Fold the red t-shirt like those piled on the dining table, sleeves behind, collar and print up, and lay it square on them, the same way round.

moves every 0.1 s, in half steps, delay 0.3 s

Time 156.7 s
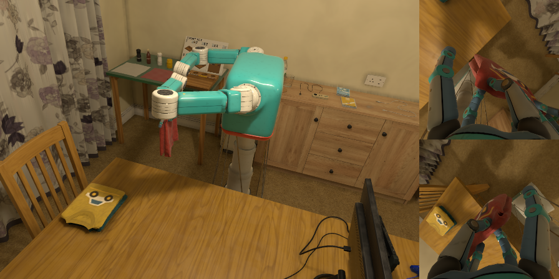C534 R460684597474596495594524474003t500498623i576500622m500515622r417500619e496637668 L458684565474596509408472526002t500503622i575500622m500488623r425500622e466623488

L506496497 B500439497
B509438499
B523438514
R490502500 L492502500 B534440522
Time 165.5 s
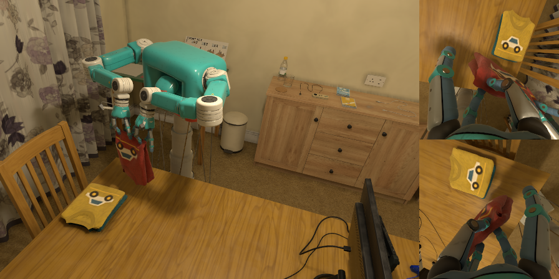C534 R411684524493597475566523571003t500498623i576500622m500515622r417500619e366637589 L439684507480596481434472430001t500503622i575500622m500488623r425500622e511623479

B510555511
B505557495
R500496504
L502496506
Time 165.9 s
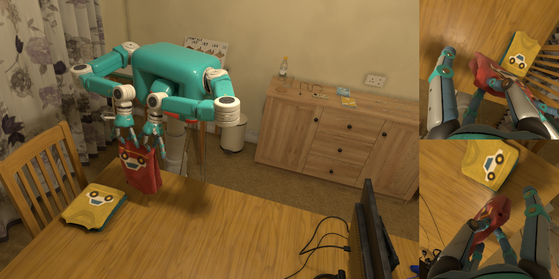C534 R420684507498597474553523582003t500498623i576500622m500515622r417500619e363637563 L450684496484596478447473420001t500503622i575500622m500488623r425500622e525623481

L500496504500502500500
hold
hold
hold
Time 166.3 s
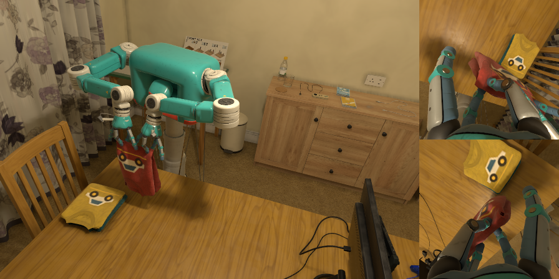C534 R416684506497597474555523580003t500498623i576500622m500515622r417500619e361637564 L446684494483596478445472421001t500503622i575500622m500488623r425500622e521623477

hold
hold
hold
B500500500
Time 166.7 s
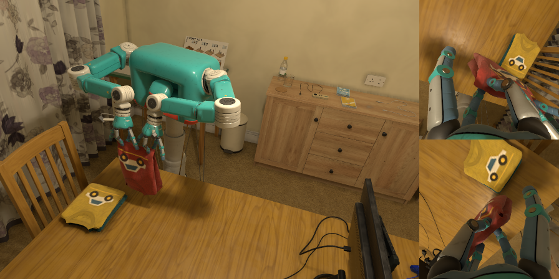C534 R419684505498597474553523582003t500498623i576500622m500515622r417500619e362637561 L449684494483596478446473420001t500503622i575500622m500488623r425500622e525623479

hold
R503498501 L502498499
R507498497500498500500 L508498498500498500500
hold
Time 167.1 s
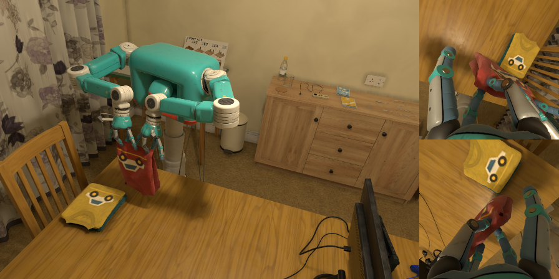C534 R417684505497597474554523581003t500498623i576500622m500515622r417500619e361637563 L447684494483596479445473421001t500503622i575500622m500488623r425500622e522623477

R502494505 L502494505
R494498501 L494498501
R495500498500502500500 L495500498500502500500
hold
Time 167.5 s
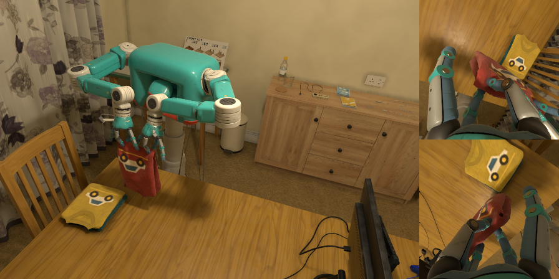C534 R419684505498597474552523582003t500498623i576500622m500515622r417500619e362637561 L449684494484596478447473420001t500503622i575500622m500488623r425500622e525623478

R501496506 L500496504
L500496504
hold
hold
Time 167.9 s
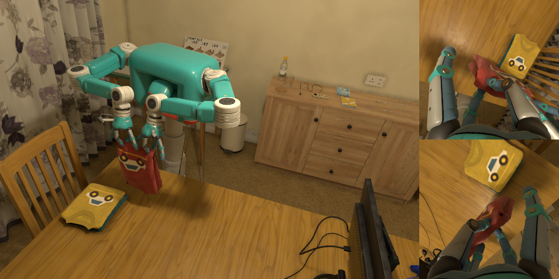C534 R419684505498597474553523582003t500498623i576500622m500515622r417500619e362637561 L449684494484596478446473420001t500503622i575500622m500488623r425500622e525623479

hold
hold
hold
hold
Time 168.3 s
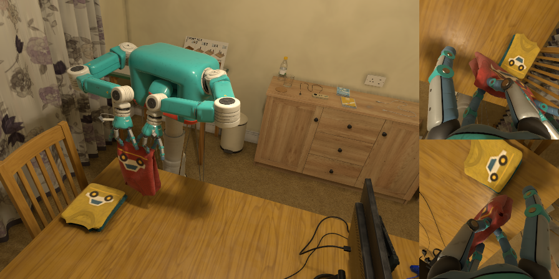C534 R418684505498596474553523582003t500498623i576500622m500515622r417500619e362637561 L449684494484596478446473420001t500503622i575500622m500488623r425500622e524623479

hold
hold
hold
hold
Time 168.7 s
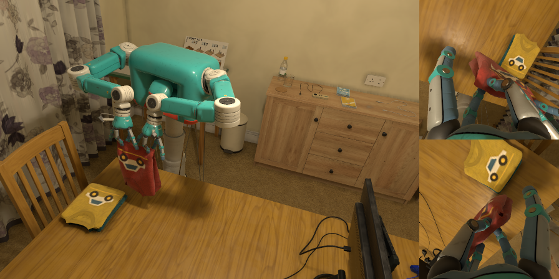C534 R418684505498596474553523582003t500498623i576500622m500515622r417500619e362637561 L449684494484596478446473420001t500503622i575500622m500488623r425500622e524623479

hold
hold
hold
hold
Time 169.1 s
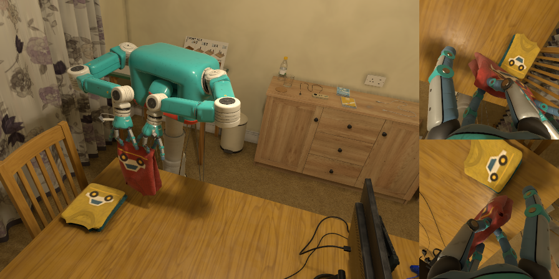C534 R419684505498596474553523582003t500498623i576500622m500515622r417500619e362637561 L449684494484596478446473420001t500503622i575500622m500488623r425500622e524623479

hold
hold
hold
hold
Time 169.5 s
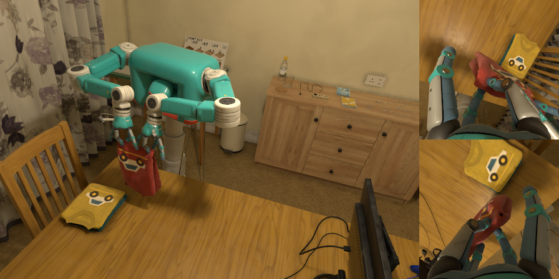C534 R419684505498596474553523582003t500498623i576500622m500515622r417500619e362637561 L449684494484596478446473420001t500503622i575500622m500488623r425500622e524623479

hold
hold
hold
hold
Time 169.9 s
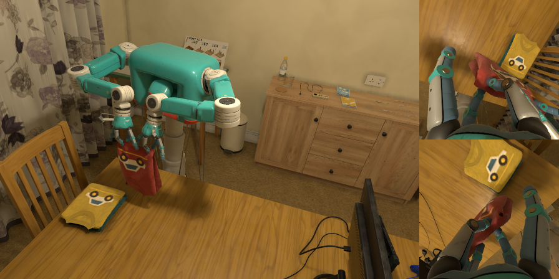C534 R419684505498596474553523582003t500498623i576500622m500515622r417500619e362637561 L449684494484596478446473420001t500503622i575500622m500488623r425500622e524623479

R498496501 L498496501
R488496499498500501500 L490498498498500501500
R479494496496502502500 L482498495496500502500
R473494494495500502500 L475496493495498502500
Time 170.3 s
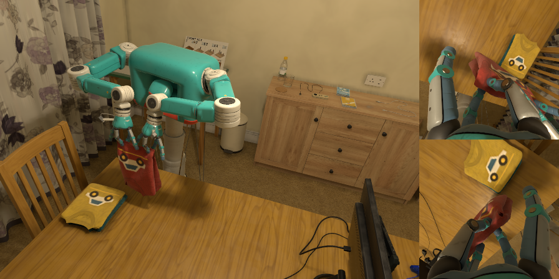C534 R419684505498596474553523582003t500498623i576500622m500515622r417500619e362637561 L449684494484596478446473420001t500503622i575500622m500488623r425500622e524623479

R472494491493498503500 L472494491493498503500
R471496489493498503500 L469496490493498503500
R468496488493498503500 L469496490493498503500
R466496487493498503500 L467496489490498502500
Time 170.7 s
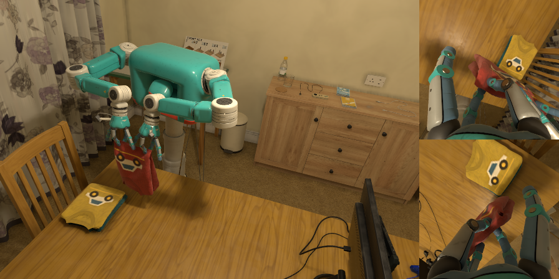C534 R415684504497596472553526581003t500498623i576500622m500515622r417500619e359636563 L445684493483595476447470421001t500503622i575500622m500488623r425500622e521624479

R463496486491498504500 L466494487490498502500
R462496484490498502500 L463496486491498504500
R463496481490498502500 L464496483491498504500
R462496479489498505500 L463496481489498505500
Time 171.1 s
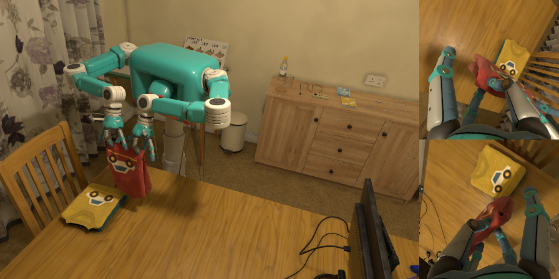C534 R408683501495594467551531580003t500498623i576500622m500515622r417500619e356636565 L438684490481594470448465422001t500503622i575500622m500488623r425500622e515625479

R461496480489498505500m500466475 L463496481489498505500
R460496478488498503500 L462496479489498505500
R462496478488498503500 L462496478488498503500
R463496475489498505500 L463496477486500504500
